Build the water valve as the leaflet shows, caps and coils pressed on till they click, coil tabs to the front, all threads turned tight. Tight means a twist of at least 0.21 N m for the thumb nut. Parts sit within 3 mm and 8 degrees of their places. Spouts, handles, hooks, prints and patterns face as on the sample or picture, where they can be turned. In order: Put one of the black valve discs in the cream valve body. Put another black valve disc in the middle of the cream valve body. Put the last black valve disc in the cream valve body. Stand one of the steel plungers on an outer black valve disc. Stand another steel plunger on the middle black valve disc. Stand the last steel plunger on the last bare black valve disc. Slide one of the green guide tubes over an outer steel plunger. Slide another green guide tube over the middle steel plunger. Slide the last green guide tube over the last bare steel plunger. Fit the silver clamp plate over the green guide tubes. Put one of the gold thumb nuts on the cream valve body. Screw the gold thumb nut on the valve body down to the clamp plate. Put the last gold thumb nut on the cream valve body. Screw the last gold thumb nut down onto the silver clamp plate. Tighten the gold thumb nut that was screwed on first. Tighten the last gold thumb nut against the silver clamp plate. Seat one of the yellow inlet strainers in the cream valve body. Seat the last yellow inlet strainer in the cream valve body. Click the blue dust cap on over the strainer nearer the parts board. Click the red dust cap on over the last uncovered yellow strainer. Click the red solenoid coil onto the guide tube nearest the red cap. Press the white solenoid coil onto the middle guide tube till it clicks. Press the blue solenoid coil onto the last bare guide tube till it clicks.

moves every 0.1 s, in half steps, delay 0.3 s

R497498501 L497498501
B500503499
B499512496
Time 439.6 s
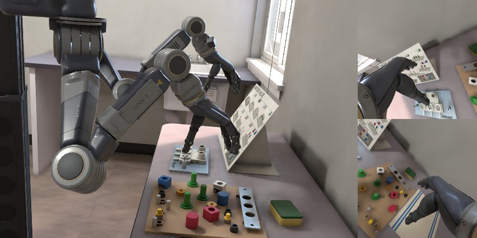C517 R525585462500600500596500528096t515488623i521606624m504606625r487607622l472604602e455588424 L541568558500600500404500472096t515512623i521394624m504394625r487393622l472396602e465573537

B498524491
B497536487
B497546485
B497554482
B496559480
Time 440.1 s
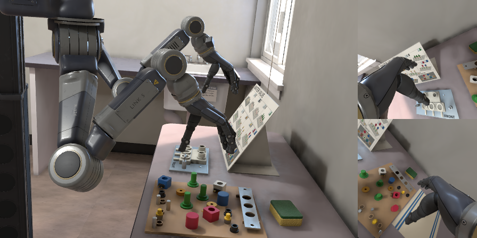C517 R522586465499600501596500526096t515488623i521606624m504606625r487607622l472604602e452588428 L539568561500600501404500473096t515512623i521394624m504394625r487393622l472396602e463573541

B496562478
B496563478
B496562478
B496559480
B497553482
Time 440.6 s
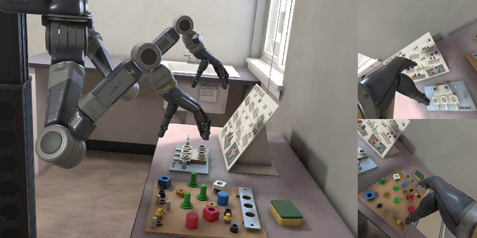C517 R508585488500600500598500519096t515488623i521606624m504606625r487607622l472604602e436588454 L532568582500600500402500481096t515512623i521394624m504394625r487393622l472396602e455573566

B497545484
L499500497 B498535487
B498525491
B499513496
hold
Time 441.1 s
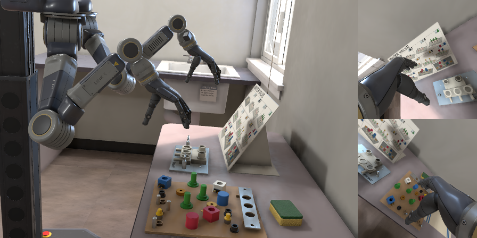C517 R496585509500600500599500512096t515488623i521606624m504606625r487607622l472604602e421588481 L527568602500600500401500488096t515512623i521394624m504394625r487393622l472396602e449573591

hold
hold
hold
hold
hold
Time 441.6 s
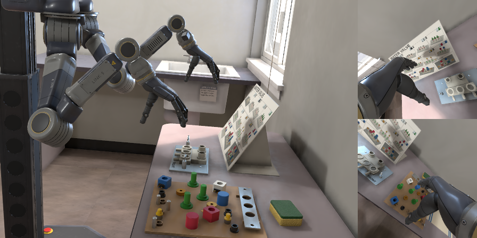C517 R494585512500600500599500511096t515488623i521606624m504606625r487607622l472604602e418588487 L526568604500600500401500489096t515512623i521394624m504394625r487393622l472396602e448573597

hold
hold
hold
Rm500499500
Ri498500500m500485500r500492501l500499501
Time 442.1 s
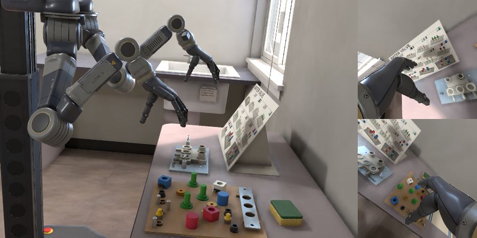C517 R494585512500600500599500511096t515488623i521606624m504606625r487607622l472604602e418588487 L526568604500600500401500489096t515512623i521394624m504394625r487393622l472396602e448573597

Ri496500500m500453485r500462496l502480507
Ri495500500m501445465r502438471l505448498
Rm502460454r502448450l507438471
Ri498500500m502484465r503475452l505460452
hold
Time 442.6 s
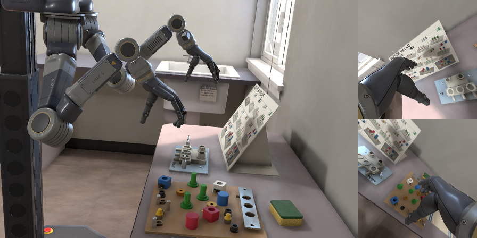C517 R494585512500600500599500511085t515488623i518605624m504571618r487579621l473591608e418588487 L526568604500600500401500489096t515512623i521394624m504394625r487393622l472396602e448573597

Rl500501483
Rl500501497
R501498492t500508501i500492501r500500499l500500498 L490500509
R507498477t500512501i500489501 L480504520
R509516465500502500500t500513501i500488501 L464508538
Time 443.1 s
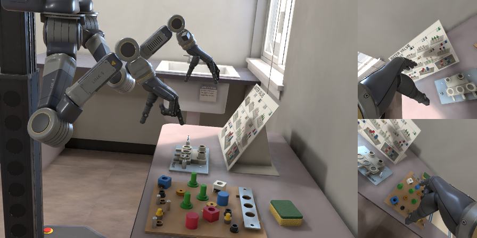C517 R494585512500600500599500511072t515488623i515605624m506544575r490540567l478539561e418588487 L526568604500600500401500489096t515512623i521394624m504394625r487393622l472396602e448573597

R511548459t500513500i500487500 L447512555
R510578467500502500500t500513500i500486500 L434516567
R504594482t500513500i500488500 L430518572
R501602492t500512500i500487500e472556620 L428518573
R501604496t500510500i500488500e490554648 L427518575
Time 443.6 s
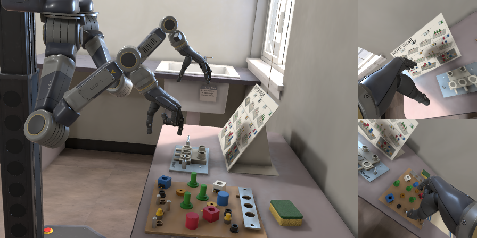C517 R497593504499600501599501510046t515505624i515587625m506544575r490540566l478539560e415590490 L517571613500600500401500489096t515512623i521394624m504394625r487393622l472396602e445578600

R501604498498500499500t500509500i500493500e501536641 L429520576
R498598499t500508500i500496500e502520616 L429520576
R496582500t500500499i500497500m500500499e501508582 L427518575
R497558501t500504499i500491499m500500497r500500497l501501498 L428518573e489518524
R498532499t500501500i500499500m500499500r500501500l501500500 L428518573e500498496
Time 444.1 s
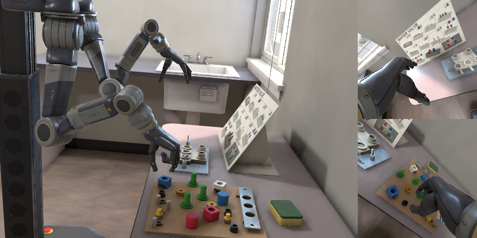C517 R498621502500600501600500510020t515522624i516571625m506544575r490540566l478539560e410603521 L498576634500600500401500489096t515512623i521394624m504394625r487393622l472396602e439587608

Rt500506499i500497499m500500499r500501499l500500499 L430518574e521470461
R497500501t500499500i500502500m500500502r500500501l500500501 L430518574e549442448
Rt500500501i500502501 L428518573e577418458
Ri499503501 L428520573e602396485
L428520573e615382524
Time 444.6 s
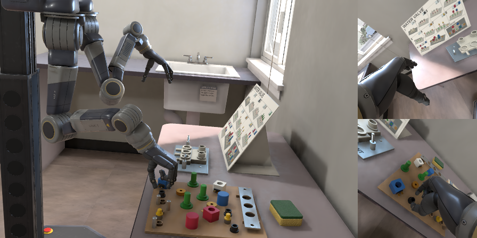C517 R498633502500600500600500510013t515527624i516565625m506544573r490540565l479539559e410604534 L478581655501600500401500489096t515512623i521394624m504394625r487393622l472396602e438588609

L428520573e613378568
L427520575e599384607
L427518575e573400636
L427518575e542422650
L430518572e514446646
